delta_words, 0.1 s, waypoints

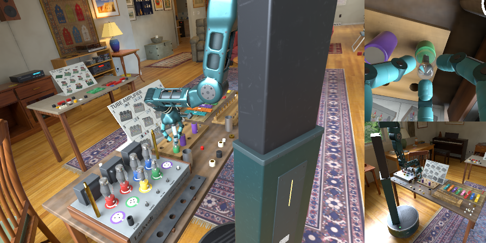R -102 532 883, 1 100 -1, -73 0 -69, 28, tips 0 -22 152, 21 12 153, -19 11 153. Base. Camera 627, -6 45 89, 99 12 0

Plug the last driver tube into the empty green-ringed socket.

R down 5 tipaway 0 close 26t500508500i492495500m508495500 B500500500
